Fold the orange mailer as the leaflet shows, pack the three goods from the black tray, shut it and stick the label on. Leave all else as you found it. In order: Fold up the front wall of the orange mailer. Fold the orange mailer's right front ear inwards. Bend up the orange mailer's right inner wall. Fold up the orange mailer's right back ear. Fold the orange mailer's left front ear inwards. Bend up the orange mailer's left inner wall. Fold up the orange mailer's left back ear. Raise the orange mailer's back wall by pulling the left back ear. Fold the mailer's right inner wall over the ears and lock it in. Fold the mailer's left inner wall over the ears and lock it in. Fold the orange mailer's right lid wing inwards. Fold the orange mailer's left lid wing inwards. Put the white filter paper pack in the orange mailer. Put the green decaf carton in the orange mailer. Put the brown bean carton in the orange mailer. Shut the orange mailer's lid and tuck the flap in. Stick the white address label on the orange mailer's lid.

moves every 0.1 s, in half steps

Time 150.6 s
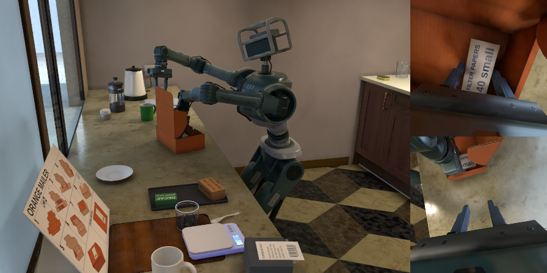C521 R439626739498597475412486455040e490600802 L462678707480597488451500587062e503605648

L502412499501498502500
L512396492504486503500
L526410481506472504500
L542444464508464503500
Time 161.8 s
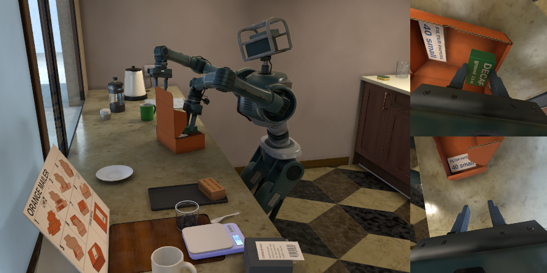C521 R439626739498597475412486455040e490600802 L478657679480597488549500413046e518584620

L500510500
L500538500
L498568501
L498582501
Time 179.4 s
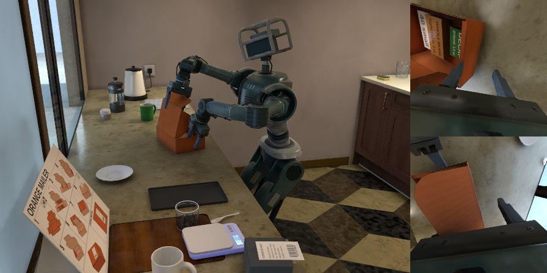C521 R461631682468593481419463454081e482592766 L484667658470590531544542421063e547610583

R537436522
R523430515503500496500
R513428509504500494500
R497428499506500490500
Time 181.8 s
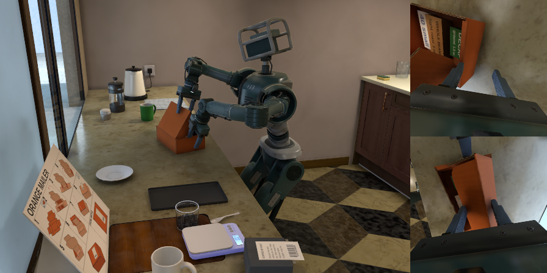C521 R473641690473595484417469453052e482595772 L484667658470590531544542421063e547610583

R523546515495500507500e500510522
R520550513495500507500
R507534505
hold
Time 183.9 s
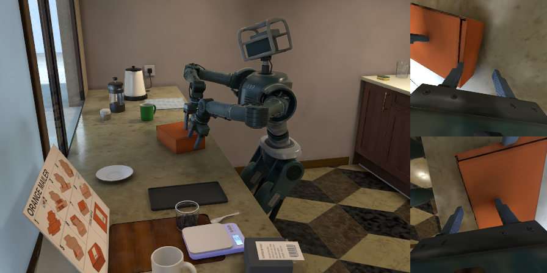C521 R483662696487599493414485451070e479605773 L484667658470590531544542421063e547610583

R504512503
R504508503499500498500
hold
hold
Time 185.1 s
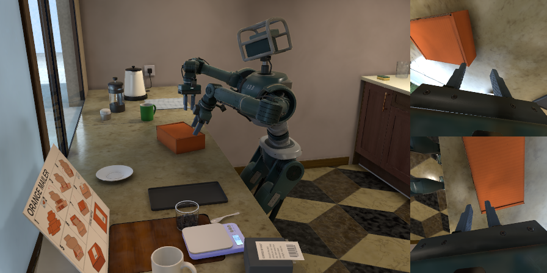C521 R477641716496599488413490452028e487599796 L487647645459588522511529405054e561606578

R471486592500500496500e537514576 L526480398486522516497
R473492586500500496500e537516567 L533486399485520514500
R482498555 L542490399486518513497
L549490403486518513500
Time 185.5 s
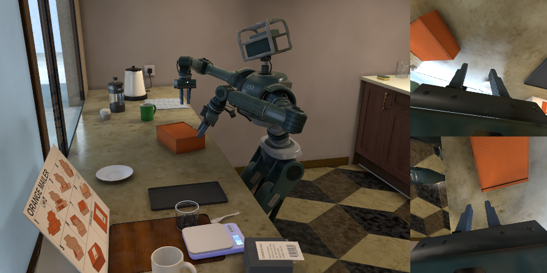C521 R472639732499599487413492452028e494603809 L493644627453586520496521402048e583613575

L557492406486516511497
R499502498500500500500 L563492414486516511500
L571492421484518512497
L577494425482520513500e596552538
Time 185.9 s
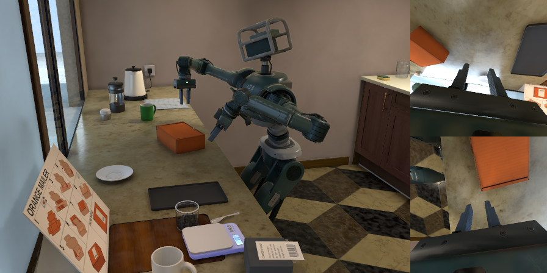C521 R471639733499599487413493452028e494603809 L505642608447583518482510402042e605623579

L580494428481522516497e589562546
L580494432479522517500
L579494433477524516497
L574494433474524515500
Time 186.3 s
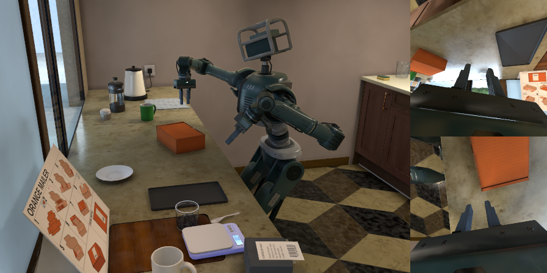C521 R472639733499599487413493452028e494603809 L524640591439578515465491407036e622635590

L567494427474524515497e538542542
L563494423475522517500e523540533
R500500500 L558494414474522515497e513528523
L558496409473520513500e508522516
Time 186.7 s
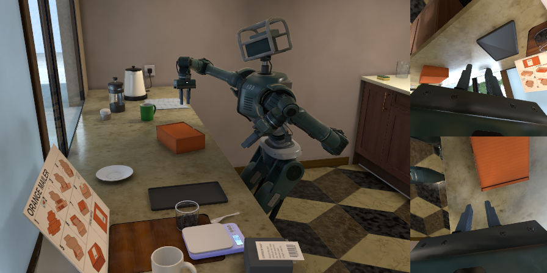C521 R472639733499599487413493452028e494603809 L538639574432573512453469417030e629643597

L557496408473520513500e499516507
L557496408472520516500e497512504
L557494408469520515500e494506496
L557496408469518515500e492500493
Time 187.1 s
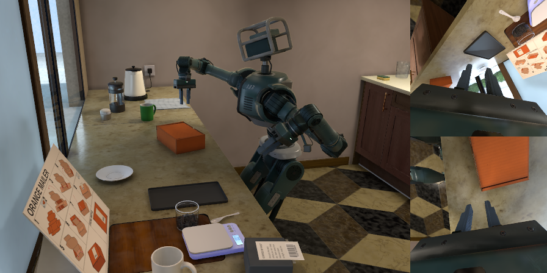C521 R472639733499599487413493452028e494603809 L551638555426567508446449433030e628645598

L555496407471518514500e484496486
L557496406469518513500e478490477
L557496406469516513500
L551496413464520513500
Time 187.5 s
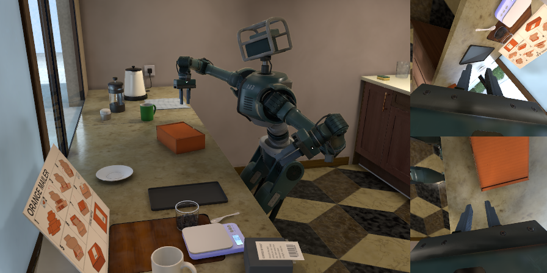C521 R472639733499599487413493452028e494603809 L563637535420560504446430453030e624644594

L531498445444536509500
L510500480427548505500e487500491
L499498498445536502500
L498498501478514500500
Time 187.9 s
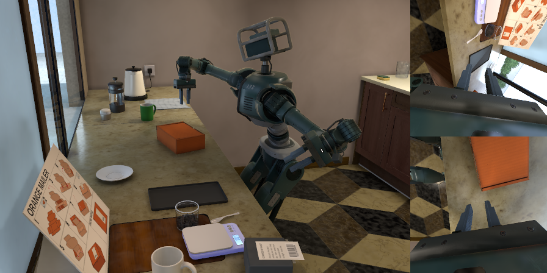C521 R471639733499599487413493452028e494603809 L567637528418557503443418500030e621642591

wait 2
L500500500500500500500
hold
R502500499
hold
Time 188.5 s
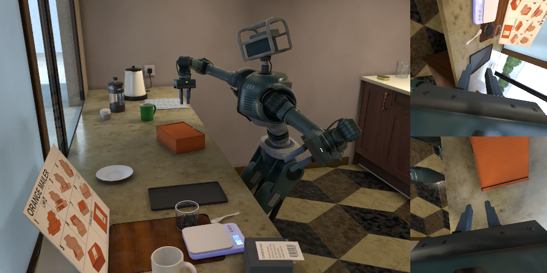C521 R472639733499599487413493452028e494603809 L567637528418557503443418502030e621642591

R503500501
hold
R500500500
hold
B500502500
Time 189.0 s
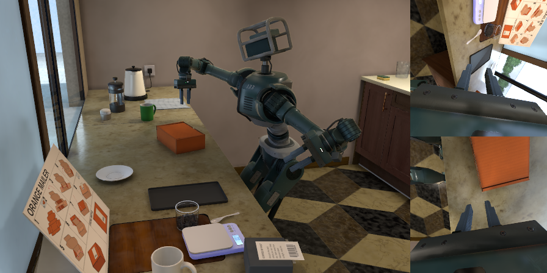C521 R472639733499599487413493452028e494603809 L567637528418557503443418502030e621642591

B500506500
B500510500
B500514500
B500517500
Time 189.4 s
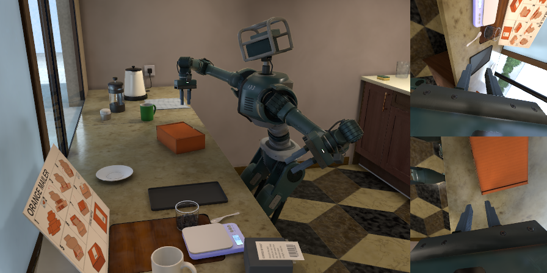C521 R472639730499599487413493452028e495603806 L568637525418557503443418502030e622642588

B500521500
B500525500
B500528500
B500530500
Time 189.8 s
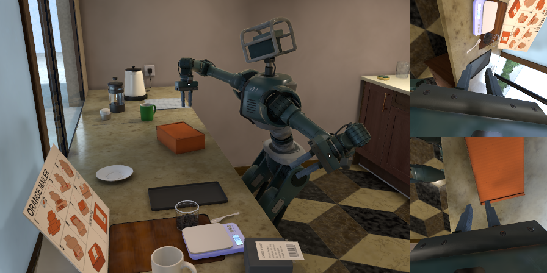C521 R474639721499599487413493452028e497603796 L570637516418557503443418502030e624642578

B499533500
B499535500
B500537500
B500538500
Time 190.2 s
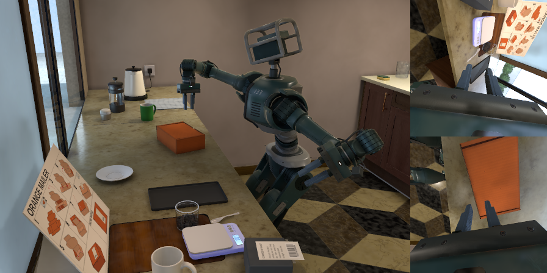C521 R478639705499599487413493452028e500603782 L574637500418557503443418502030e628642564

B500539500
B500539500
B500539500
B500539500
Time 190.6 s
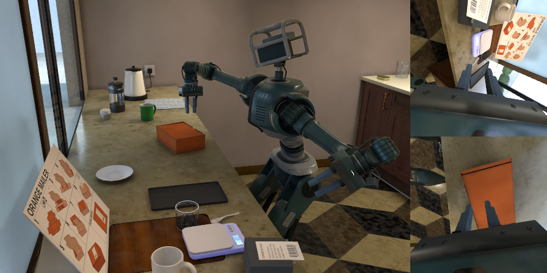C521 R482639689499599487413493452028e504603765 L577637484418557503443418502030e631642547

B500538500
B499537499
B499535499
L500500500 B500533500
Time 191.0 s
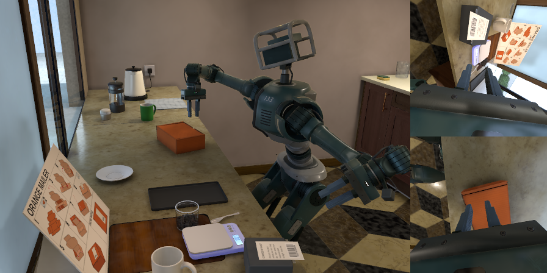C521 R485639674499599487413493452028e507603750 L580637469418557503443418502030e635642532

B500531501
B500528500
B500525500
B500521500
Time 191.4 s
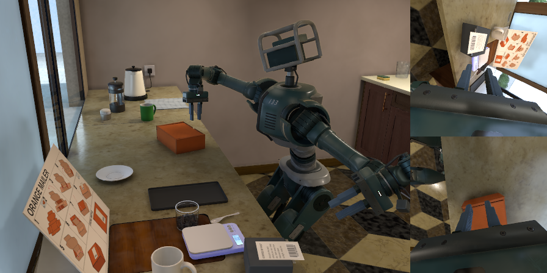C521 R488639662499599487413493452028e510603738 L583637457418557503443418502030e637642520

B500517500
B500514500
B500510500
B500506500
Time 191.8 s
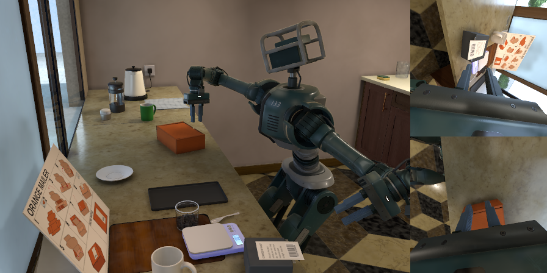C521 R489639655499599487413493452028e511603732 L584637451418557503443418502030e639642514

hold
hold
hold
hold
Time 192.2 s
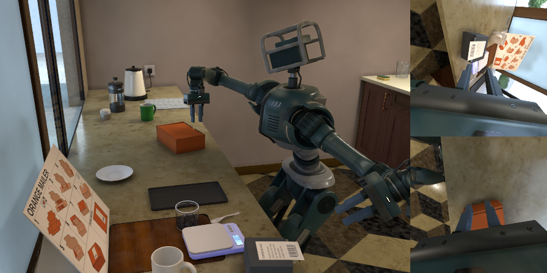C521 R489639655499599487413493452028e511603732 L584637450418557503443418502030e639642514

L485534505501496506500
L469568509500494513500
L455582508501494515500e501566535
L448578507500496513500e491558527
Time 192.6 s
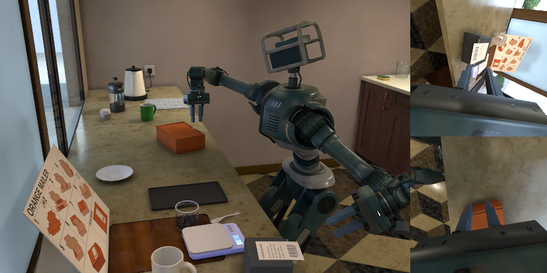C521 R489639655499599487413493452028e511603732 L579648452414551500449414500030e640651519

L439572503500498509500e484546517
L438560501501498506500e482532509
L458536500
hold
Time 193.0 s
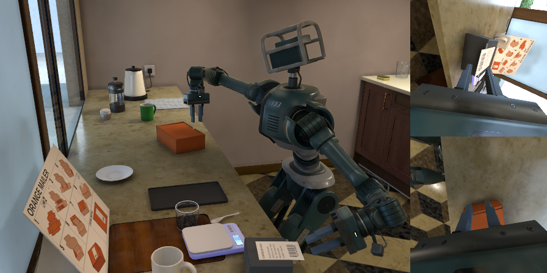C521 R489639655499599487413493452028e511602732 L567660452412547499453412499030e637658521

hold
hold
hold
hold
L480502501
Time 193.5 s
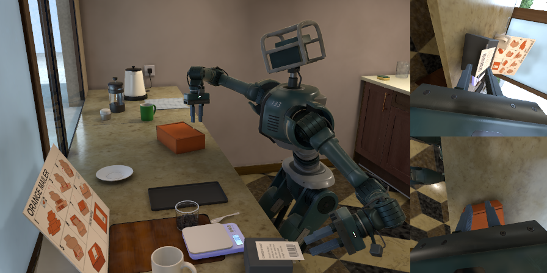C521 R489639655499599487413493452028e511603732 L567660452412547499453412499030e637658521

L462502499
L462498499
L475496499
L487496500
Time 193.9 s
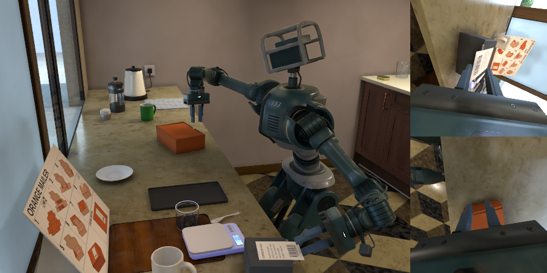C521 R489639655499599487413493452028e511603732 L561661452412547499453412499030e635657519

hold
hold
L500500500500500500497
L502500499500500500496
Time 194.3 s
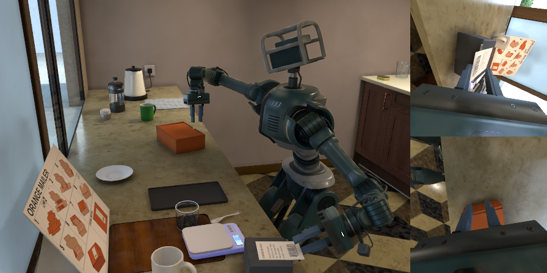C521 R489639655499599487413493452028e511602732 L560660452412547499453412499029e635657519

hold
L500500500500500500497
hold
L500500500500500500497
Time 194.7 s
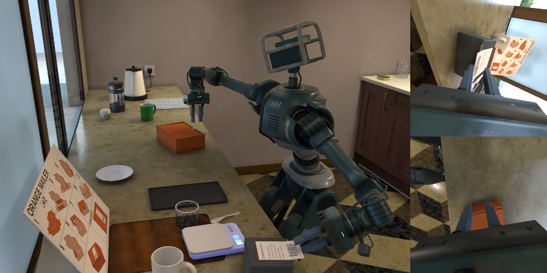C521 R489639655499599487413493452028e511602732 L560660452412547499453412499023e635657519

hold
L500500500500500500497
hold
L500500500500500500497
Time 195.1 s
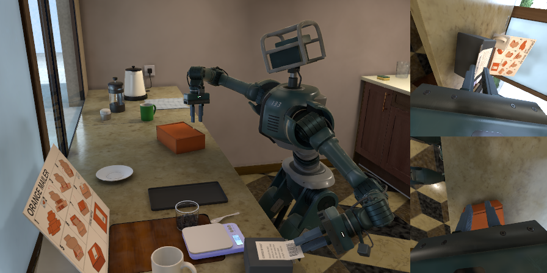C521 R489639655499599487413493452028e511602732 L560660452412547499453412499017e635657519

hold
L500500500500500500497
hold
L500500500500500500497
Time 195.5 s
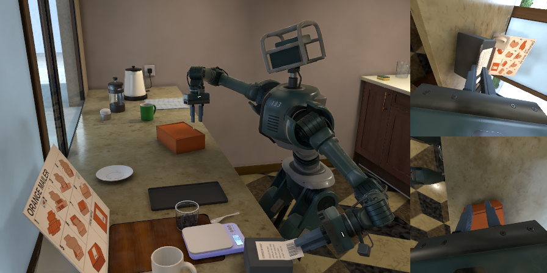C521 R489639655499599487413493452028e511602732 L560660452412547499453412499011e635657519

hold
L500500500500500500497
hold
hold
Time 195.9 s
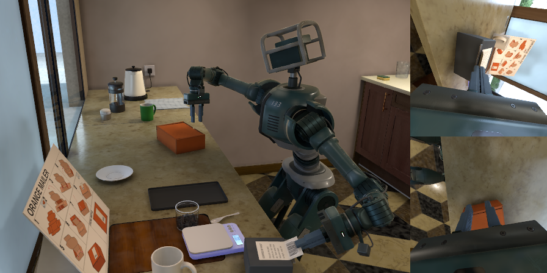C521 R489639655499599487413493452028e511602732 L560660452412547499453412499000e635657519

L500500500
L498484501e496498495
L494462501499500498500e495488489
L488432499499500494500e495468476
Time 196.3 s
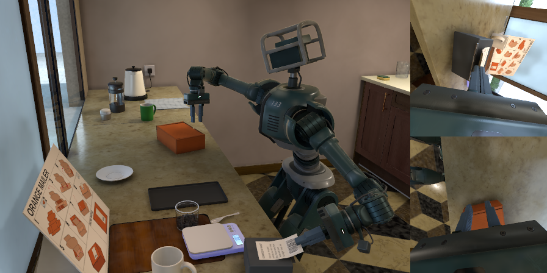C521 R489639655499599487413493452028e511602732 L559656452412547499453412499000e634656518

L488414499499500489500e492452466
L500404500500500487500e491444464
L516406501500500487500e491444469
L536412500500500487500e491448473
